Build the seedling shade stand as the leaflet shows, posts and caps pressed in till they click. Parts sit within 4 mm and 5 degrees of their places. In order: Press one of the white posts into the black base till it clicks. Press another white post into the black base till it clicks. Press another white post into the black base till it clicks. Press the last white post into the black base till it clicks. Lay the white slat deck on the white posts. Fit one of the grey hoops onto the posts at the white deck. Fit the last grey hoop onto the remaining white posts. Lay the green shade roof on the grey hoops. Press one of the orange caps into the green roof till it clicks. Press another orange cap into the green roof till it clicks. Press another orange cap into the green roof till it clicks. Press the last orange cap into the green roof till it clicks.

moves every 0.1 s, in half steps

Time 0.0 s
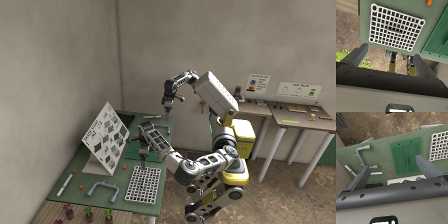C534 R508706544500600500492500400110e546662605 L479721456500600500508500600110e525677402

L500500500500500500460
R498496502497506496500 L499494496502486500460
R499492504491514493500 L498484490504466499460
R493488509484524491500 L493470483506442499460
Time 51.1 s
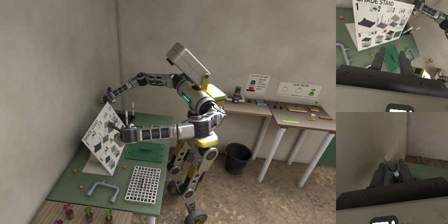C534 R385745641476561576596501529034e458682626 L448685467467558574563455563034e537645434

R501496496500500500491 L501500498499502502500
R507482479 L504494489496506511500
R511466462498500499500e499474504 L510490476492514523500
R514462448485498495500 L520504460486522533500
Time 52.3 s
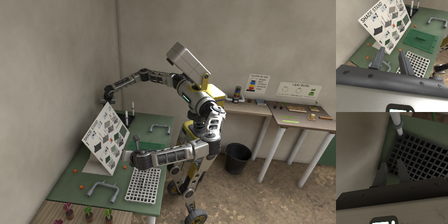C534 R387746615473592528591515538025e462677635 L460692440457551575589536527034e551658425

R489544464462494506500 L521488444484520545500
R487542464461496508500 L520482443484518545500
R488538462459498509500 L520478441484516545500
R487532459459500509500 L520474441484516547500
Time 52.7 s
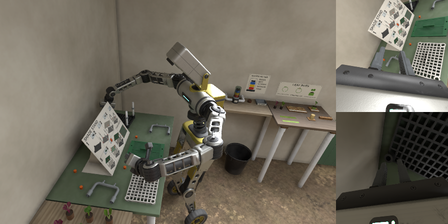C534 R385755607467594500589531534025e464681638 L465688428451544575574566510034e553661424

R483528456461504510500 L521476446482516545500
R480522447460508512500 L516482461485514537500
R480516440458510511500e500518494 L508492477489510526500
R475508430457512508500 L503496491493504514500
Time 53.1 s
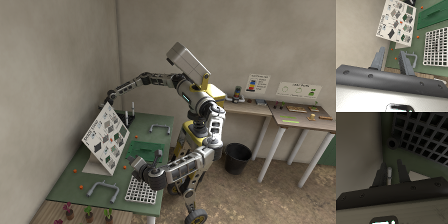C534 R381759595459588474587546516025e465685637 L467684420447539576556582497034e553663423

R473500419458516505500
R470496403465516496500 L500500500500500500500
R469496398474514491500
R476506416484510490500 L498502499
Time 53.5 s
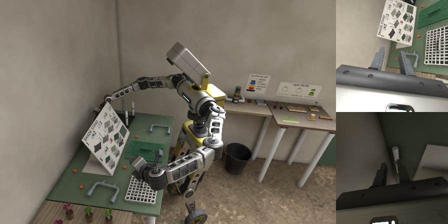C534 R374759575458581459590544496025e461691627 L467684420447539575556583496034e553663423

R485516444492508493500
R494514475
R498506493498500499500
hold
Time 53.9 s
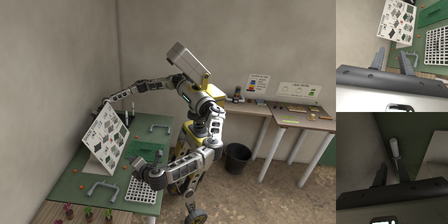C534 R373761570459581458590542493025e459693619 L467684420447539575556583497034e553663423

hold
R505518498
R510536497
R505538498
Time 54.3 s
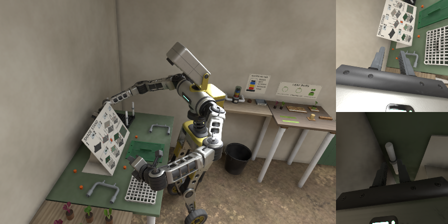C534 R374766569459581458591542493025e459695618 L467684420447539575556583497034e553663423

R494528500
R490522503
R493516502
hold
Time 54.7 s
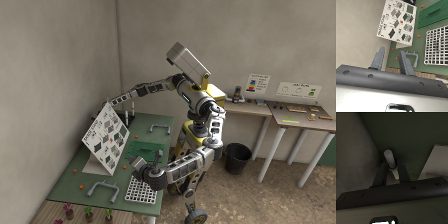C534 R373770570459581458590542493025e459698613 L467684420447539575556583497034e553663423

hold
R500500500
R500500500500500500475
hold
hold
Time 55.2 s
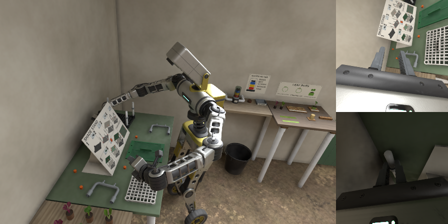C534 R373770570459581458590542493014e459699613 L467684420447539575556583497034e553663423

hold
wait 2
R502476507
R505454521499500502500e502466556
R517448555501500504500e513460585 Le497494501
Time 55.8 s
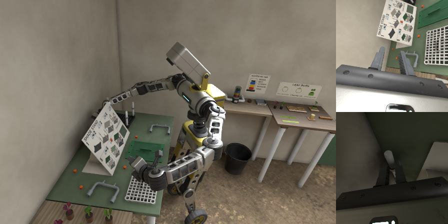C534 R373765572458580458590543493014e459695618 L467684420447539575556583497034e553664423

R531460583502498505500
R534464598510494508500
R533468600519488511500
R531468595531484515500
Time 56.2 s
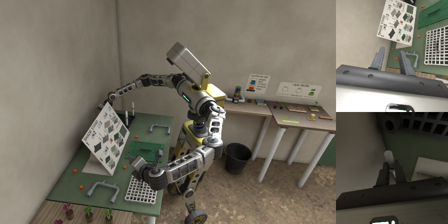C534 R380757591455581462587549500014e467688639 L467684420447539575556583497034e553663423

R524464584541480516500
R515462562549478519500
R508462543551478518500
R502462526549478517500
